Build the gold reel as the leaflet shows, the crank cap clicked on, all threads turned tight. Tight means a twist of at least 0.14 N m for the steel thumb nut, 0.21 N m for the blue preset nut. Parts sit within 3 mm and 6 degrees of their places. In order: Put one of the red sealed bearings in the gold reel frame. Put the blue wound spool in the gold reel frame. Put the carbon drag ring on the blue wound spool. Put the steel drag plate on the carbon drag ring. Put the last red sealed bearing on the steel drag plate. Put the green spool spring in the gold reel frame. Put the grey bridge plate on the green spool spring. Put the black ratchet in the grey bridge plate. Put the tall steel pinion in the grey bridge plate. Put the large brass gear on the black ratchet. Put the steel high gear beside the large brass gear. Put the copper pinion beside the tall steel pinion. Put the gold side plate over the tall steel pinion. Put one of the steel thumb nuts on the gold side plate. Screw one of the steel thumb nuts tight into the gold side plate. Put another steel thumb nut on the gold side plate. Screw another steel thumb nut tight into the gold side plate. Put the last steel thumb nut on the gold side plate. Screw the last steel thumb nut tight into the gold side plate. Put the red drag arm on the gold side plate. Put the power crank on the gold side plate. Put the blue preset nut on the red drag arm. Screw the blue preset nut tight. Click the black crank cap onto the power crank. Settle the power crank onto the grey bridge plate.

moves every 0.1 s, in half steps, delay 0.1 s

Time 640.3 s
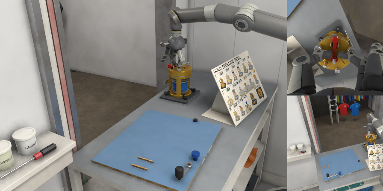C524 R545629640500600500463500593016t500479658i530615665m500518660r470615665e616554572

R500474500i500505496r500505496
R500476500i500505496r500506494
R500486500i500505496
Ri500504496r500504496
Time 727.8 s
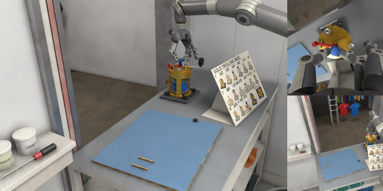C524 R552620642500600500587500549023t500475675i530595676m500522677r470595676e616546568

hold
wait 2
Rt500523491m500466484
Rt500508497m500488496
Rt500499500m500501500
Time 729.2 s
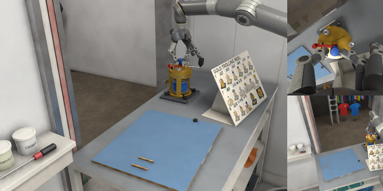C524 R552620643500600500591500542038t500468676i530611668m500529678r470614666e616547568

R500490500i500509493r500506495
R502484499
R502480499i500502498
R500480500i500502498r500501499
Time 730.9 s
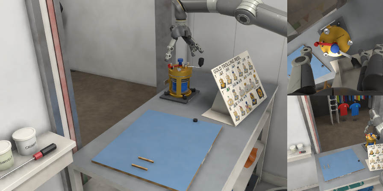C524 R552615643500600500591500542152t500411677i530622659m500589679r470624657e617546568

R500498500t500502499i500502498m500497500
R500488500t500511499m500489499
R500474496500498500500t500511499m500489499
R494460474500490500500t500510499m500490499e495476475
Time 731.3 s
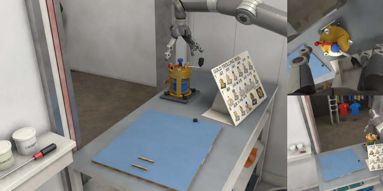C524 R552613643500600500590500543142t500416677i530621660m500581679r470624657e617545568

R486456445500478500500t500508500m500489500e489458451
R477476416500466500500t500507500m500488500e485444425
R474502394500456500500t500506500m500488500
R479516382500454500500t500507500m500488500
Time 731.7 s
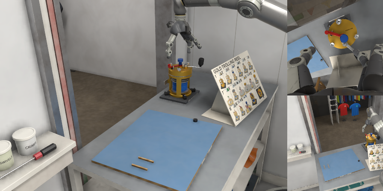C524 R548607628499600500580501560118t500426676i530621660m500568678r470625657e615537558

R486520380499456498500t500507499m500488500
R499522382501458497500t500508499m500488500
R509524383502460499500t500508500m500488500
R519524384500462500500t500509500m500488494
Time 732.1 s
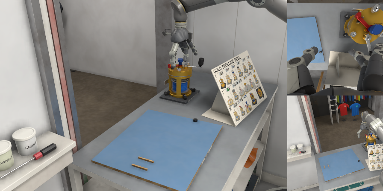C524 R547612602500600500555500583095t500434676i530621660m500553678r470625657e616523538

R526528384499464498500t500509500m500488489
R532534390499468498500t500510500m500487484
R532542394499470498500t500510500m500489488
R530554405499474498500t500510498m500490493
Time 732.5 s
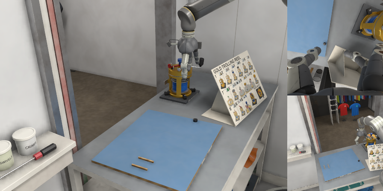C524 R553619577499600500531500595068t500444676i530621660m500535664r470625657e624511522

R526570419499476498500t500511492m500492498
R520584437499482498500t500512487
R516592453500486500500t500512484
R511598468500490500500t500511489
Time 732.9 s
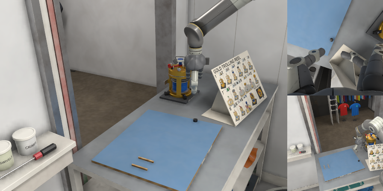C524 R559636561500600500515500599044t500459667i530621660m500526660r470625657e626509515

R508598479498494501500t500509494e463542497
R503592489t500507499e463544501
R501582495t500505500e466542509
R502558499t500500501i500502498m500492497r500498502e476530510
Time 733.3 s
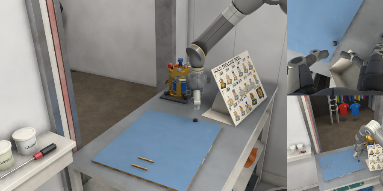C524 R560657556500600500511500599032t500470657i530621660m500526660r470625657e618518514

R502536499t500502500i500505496m500499500r500500499e487518505
R500516500r500500499e495508503
R500504500t500502500i500504496m500504501r500501499e498502501
Ri500501499e501498502
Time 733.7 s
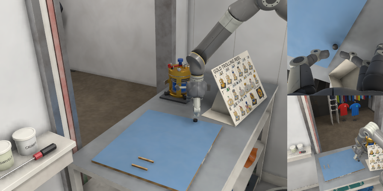C524 R560664556500600500511500599028t500472658i530624657m500524660r470624657e614523515

hold
hold
hold
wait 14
R501510502
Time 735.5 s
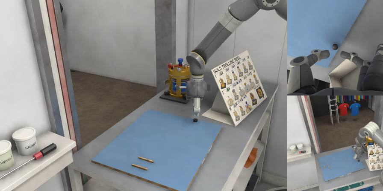C524 R560664556500600500511500599030t500472658i530625657m500526660r470625657e614522516

R501524502
R500536500502498499500
R500538500
R502532499500500500500
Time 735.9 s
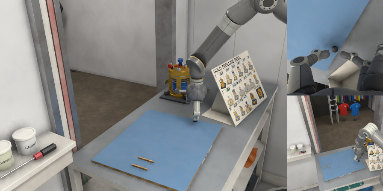C524 R560670556500600500510500599030t500472658i530625657m500526660r470625657e612525516

R501524502
R501512502
hold
hold
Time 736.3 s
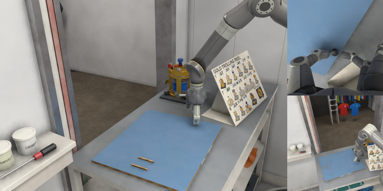C524 R560674557500600500510500599030t500472658i530625657m500526660r470625657e610529517

hold
Rt500504500m500496500
R500500500t500505500m500495500
Rt500505500
Rm500495500
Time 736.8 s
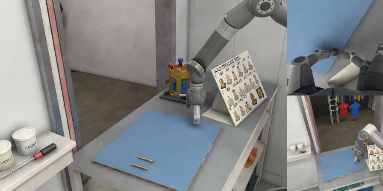C524 R560674557500600500510500599024t500475658i530625657m500523660r470625657e610529517

Rt500503500m500495500
Rt500503500m500495500
Rt500504500m500495500
Rt500500499m500499499
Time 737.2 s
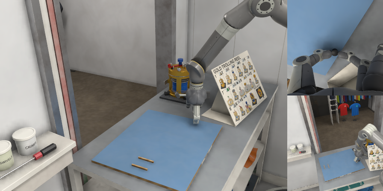C524 R560674557500600500510500599015t500479659i530625657m500517660r470625657e610529517

Rt500501498i500497503m500496498r500497503
Ri500493506m500495497r500493506
R500500500t500503498i500493506r500493506
R500494500t500503499i500495504r500494505
R500486500t500504499i500494505m500495498r500493505
